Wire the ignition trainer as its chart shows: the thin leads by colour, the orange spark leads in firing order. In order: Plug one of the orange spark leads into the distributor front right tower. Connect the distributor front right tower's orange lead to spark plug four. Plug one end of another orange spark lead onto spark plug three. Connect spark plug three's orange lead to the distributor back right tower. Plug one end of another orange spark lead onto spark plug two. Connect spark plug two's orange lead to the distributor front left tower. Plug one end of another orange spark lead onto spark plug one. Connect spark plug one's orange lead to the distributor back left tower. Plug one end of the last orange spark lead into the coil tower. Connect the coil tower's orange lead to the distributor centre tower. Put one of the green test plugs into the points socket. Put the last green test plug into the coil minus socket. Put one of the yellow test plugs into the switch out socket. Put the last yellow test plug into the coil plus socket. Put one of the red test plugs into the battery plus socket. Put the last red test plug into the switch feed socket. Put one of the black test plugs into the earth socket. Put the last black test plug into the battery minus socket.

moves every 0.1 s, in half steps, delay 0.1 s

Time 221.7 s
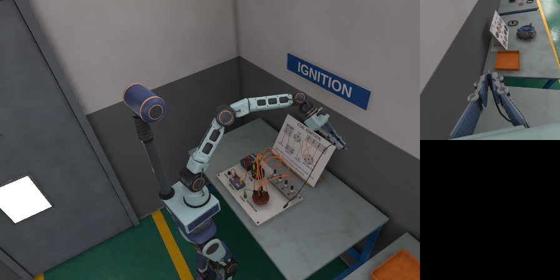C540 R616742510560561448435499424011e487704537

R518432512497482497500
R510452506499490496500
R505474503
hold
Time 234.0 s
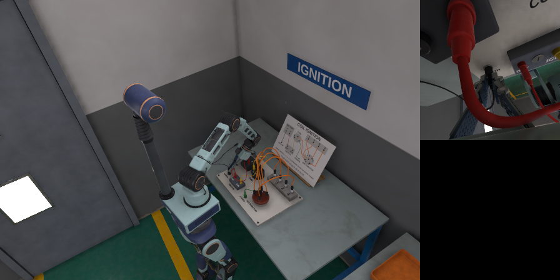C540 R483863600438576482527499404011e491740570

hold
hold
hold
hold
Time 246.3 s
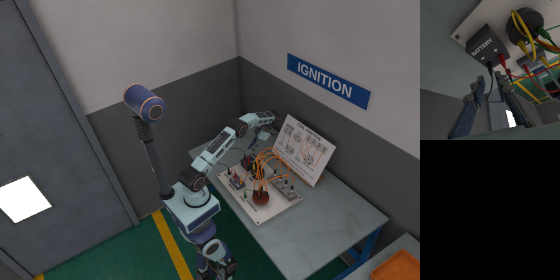C540 R521836619449586497506500400030e498741564

R492420525501494465528e424414503
R488438526500496477500
R487458522499498490500
R493480514
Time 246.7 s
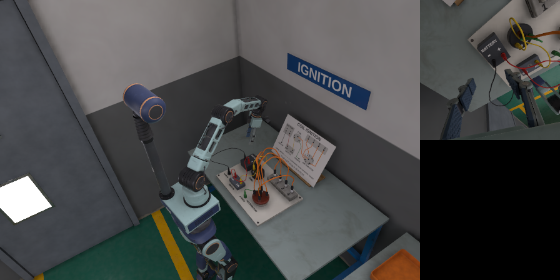C540 R519818623473596496511499401070e483721563

hold
hold
R499500498
hold
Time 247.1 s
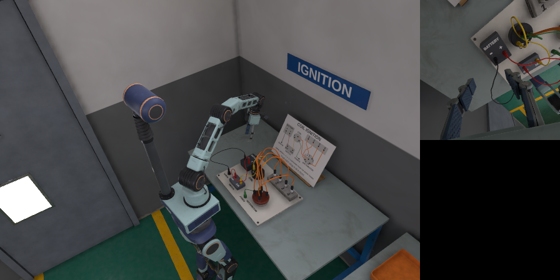C540 R518816625475597496511499401070e482721564

R500500500
hold
hold
hold
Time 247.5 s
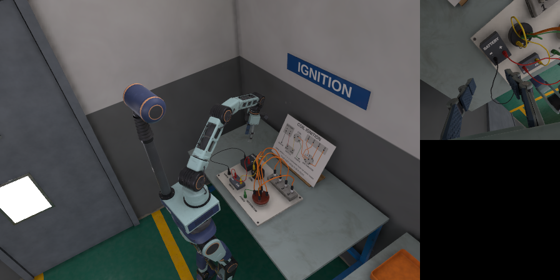C540 R518816625474597496511499401070e482721564

hold
hold
hold
hold
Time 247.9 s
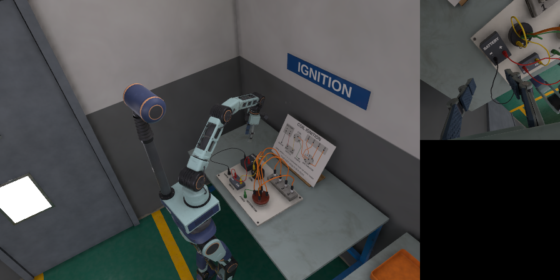C540 R518816625474597496511499401070e482721564

done
